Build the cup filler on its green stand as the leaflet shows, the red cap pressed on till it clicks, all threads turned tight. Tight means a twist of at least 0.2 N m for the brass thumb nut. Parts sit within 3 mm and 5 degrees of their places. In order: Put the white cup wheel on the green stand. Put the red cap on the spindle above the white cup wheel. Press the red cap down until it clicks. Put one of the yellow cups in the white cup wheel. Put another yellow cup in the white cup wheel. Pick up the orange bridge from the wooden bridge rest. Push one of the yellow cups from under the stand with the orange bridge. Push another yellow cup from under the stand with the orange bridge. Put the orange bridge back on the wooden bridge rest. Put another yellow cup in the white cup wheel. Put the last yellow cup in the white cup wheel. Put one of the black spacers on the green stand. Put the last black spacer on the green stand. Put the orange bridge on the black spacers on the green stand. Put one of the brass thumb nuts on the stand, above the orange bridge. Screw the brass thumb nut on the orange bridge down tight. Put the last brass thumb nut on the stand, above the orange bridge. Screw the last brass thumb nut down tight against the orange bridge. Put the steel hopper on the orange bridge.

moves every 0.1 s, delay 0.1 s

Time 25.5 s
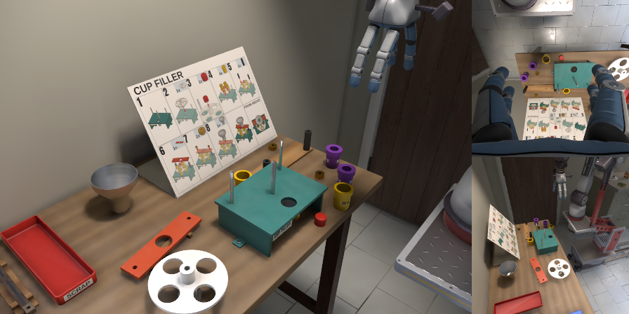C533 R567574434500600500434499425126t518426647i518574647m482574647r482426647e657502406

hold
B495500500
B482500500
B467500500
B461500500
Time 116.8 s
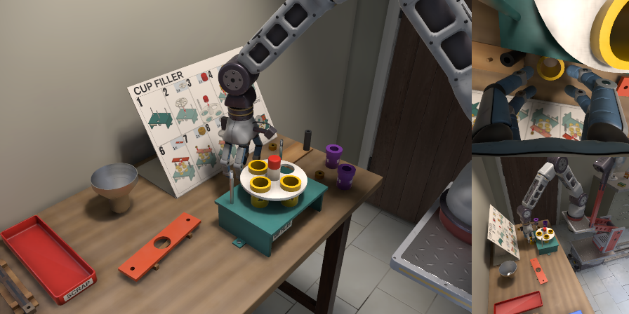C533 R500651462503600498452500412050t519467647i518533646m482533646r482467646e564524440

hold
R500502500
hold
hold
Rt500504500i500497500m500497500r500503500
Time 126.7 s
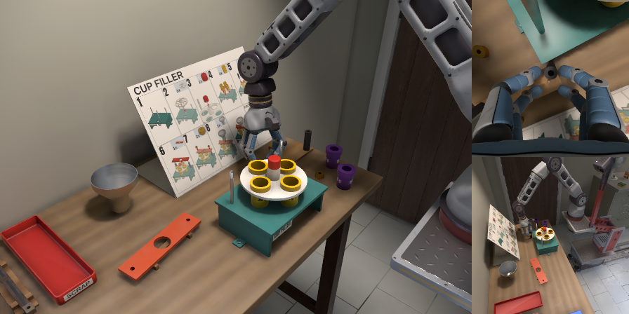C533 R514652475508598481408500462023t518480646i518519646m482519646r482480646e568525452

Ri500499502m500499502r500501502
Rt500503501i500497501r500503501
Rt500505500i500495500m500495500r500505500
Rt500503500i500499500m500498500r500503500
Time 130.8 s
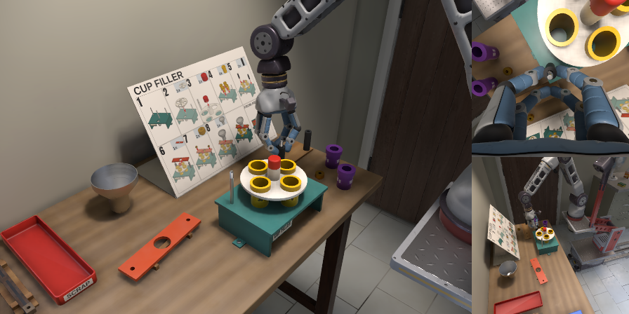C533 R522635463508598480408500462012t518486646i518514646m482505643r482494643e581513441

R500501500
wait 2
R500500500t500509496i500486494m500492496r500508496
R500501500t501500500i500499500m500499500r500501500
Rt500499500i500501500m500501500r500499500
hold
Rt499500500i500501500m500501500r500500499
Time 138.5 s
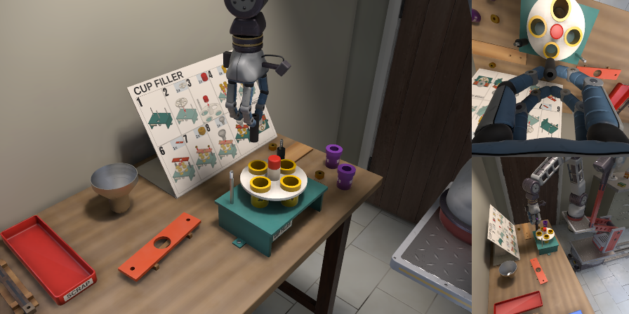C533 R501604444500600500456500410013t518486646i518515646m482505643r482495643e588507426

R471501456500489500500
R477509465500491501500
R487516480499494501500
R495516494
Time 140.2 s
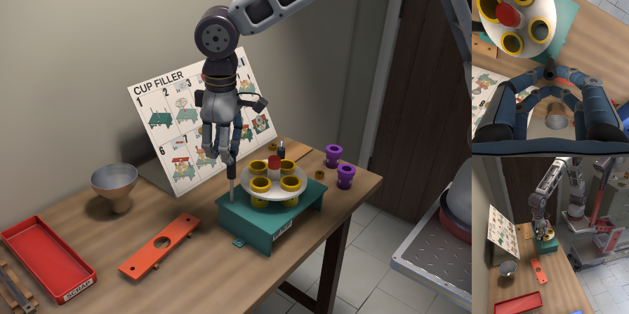C533 R490618427501600500470501405013t518486646i518515646m482505643r482495643e575513420

R500529500
R500528500
R501525500
R500520500
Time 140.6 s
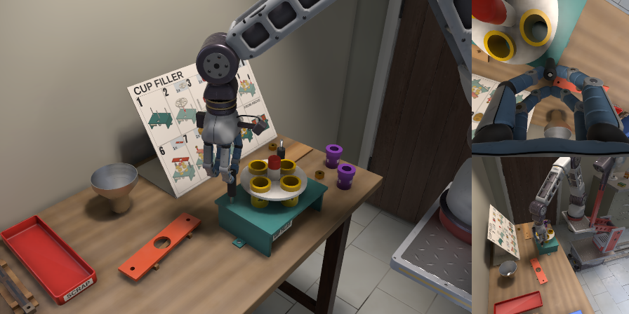C533 R490630427501600500470501405013t518486646i518515646m482505643r482495643e570516421

R500512500
R500506500
hold
hold
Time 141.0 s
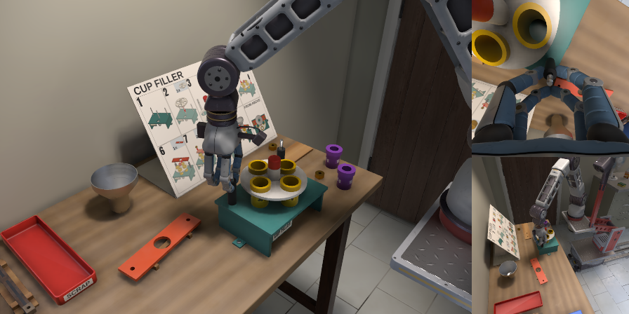C533 R490634427501600500470501405013t518486646i518515646m482505643r482495643e567518421

Rt501518492i499474487m500483491
Rt501514494i499480491m500487493r500513493
Rt500505498i500493498m500495498r500505498
R500501500t499500500i500500501m500501500r500499500
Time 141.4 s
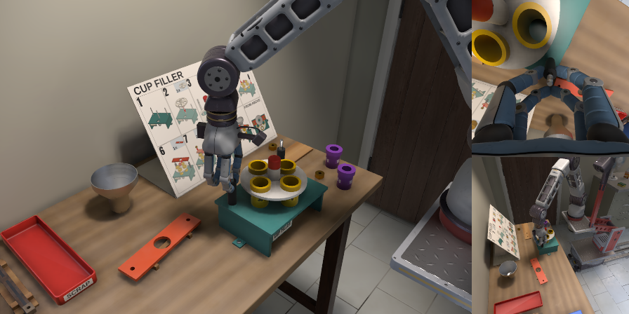C533 R490634427501600500470501405013t519486646i518515646m482505643r482495643e567518421

Rt499499500i500501500
hold
Rt500499500i500500499m500501500r500499500
Rt500497500i500502500m500502500r500498500
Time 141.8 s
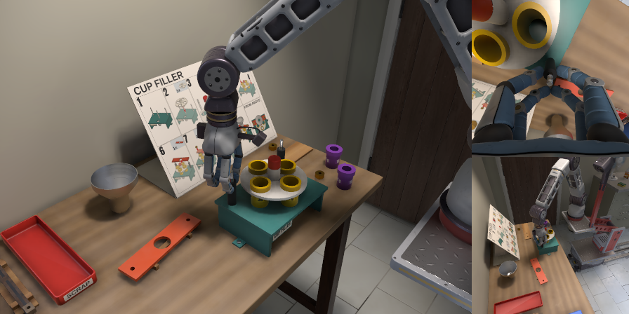C533 R490635427501600500470501405017t518484647i518517647m482507644r482493644e567518421

Rt501493500i500507500m500510501r500490501
Rt501490500i500510500m500515502r500485502
R500499500t501489500i500512500m500518502r500482502
R500497500500499500500t500489500i500512500m500517502r500483502
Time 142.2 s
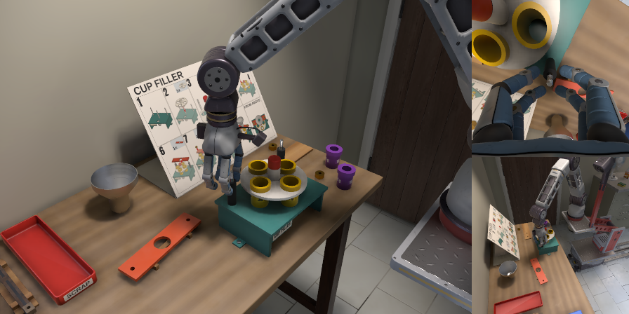C533 R490635427501600500470501405033t518475647i518524647m482518645r482482645e567518421

R500491500500497500500t500490500i500512500m500515501r500485501
R497489499500492500500t500491500i500510500m500512500r500488500
R488496497499480500500t500495500i500505500
R477508495499468500500t500498500m500504500r500496500
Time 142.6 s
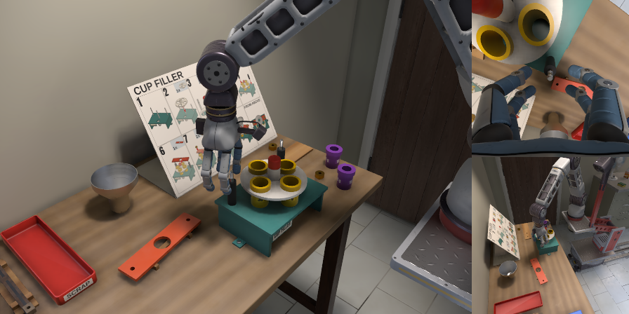C533 R489631427501600500478500402058t519463647i518537647m482535647r482465647e568517421

R469517494500461500500
R466520492500459500500
R465522492500458500500
R466522493500457501500
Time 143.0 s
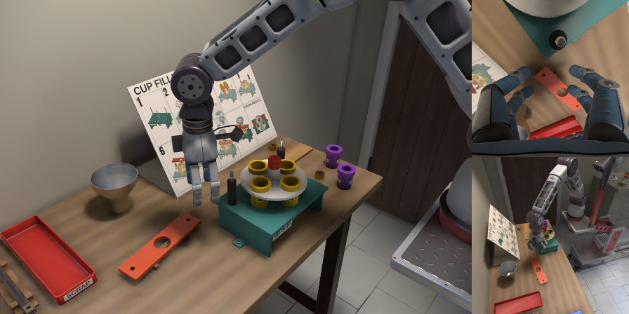C533 R477638424501600500533500405060t519462647i518538647m482538647r482462647e558525420

R471525493500459501500
R477527494500464500500
R486526497500474500500
R493521499499484501500
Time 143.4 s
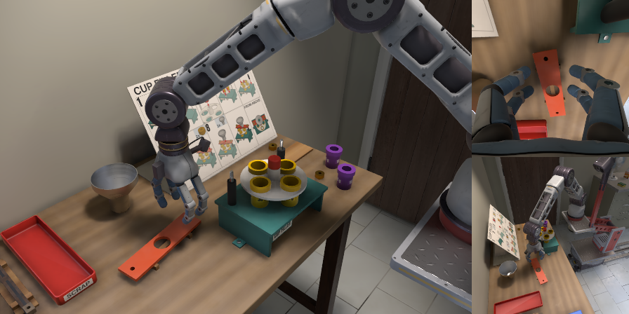C533 R466649421501600500577500437060t519462647i518538647m482538647r482462647e547536419

R498512500499492501500
hold
hold
R500506500
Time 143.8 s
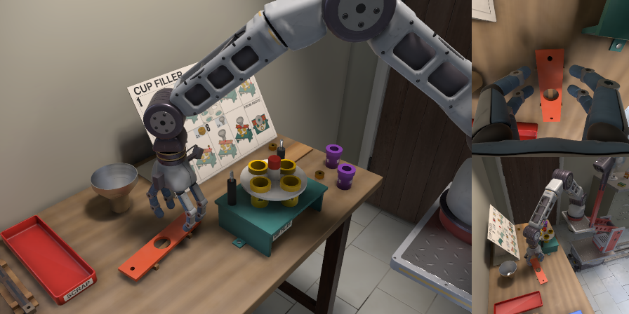C533 R465653421500600500584500445060t519462647i518538647m482538647r482462647e544540419

R500513500500501500500
R500518500
R500517500
R500514500
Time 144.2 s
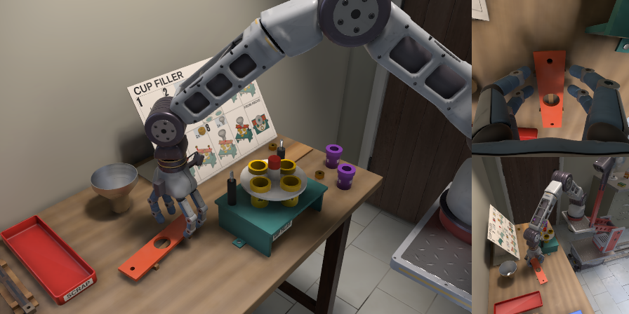C533 R465658421500600500583500444060t519462647i518538647m482538647r482462647e543542419

R500510500
hold
hold
R500500500
